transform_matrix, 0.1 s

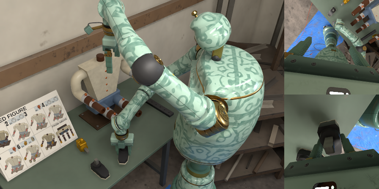R 388 9 62, -7 0 -100, -100 -8 6, 49. L 403 84 656, 0 0 -100, 0 -100 0, 110. Base. Camera 145 1044 1268, 12 -78 -61, -99 -17 2
right matrix: 0.075 -0.995 -0.065 0.388 -0.997 -0.076 0.001 0.009 -0.006 0.065 -0.998 0.062; gripper: 0.049
left matrix: 1.000 0.001 -0.001 0.403 0.001 -1.000 0.000 0.084 -0.001 0.000 -1.000 0.656; gripper: 0.110
base: 0.000 0.000 0.000

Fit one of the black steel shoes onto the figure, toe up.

right matrix: 0.331 -0.942 -0.060 0.389 -0.943 -0.331 -0.003 0.009 -0.017 0.058 -0.998 0.064; gripper: 0.040
left matrix: 1.000 0.001 -0.001 0.403 0.001 -1.000 0.000 0.083 -0.001 0.000 -1.000 0.656
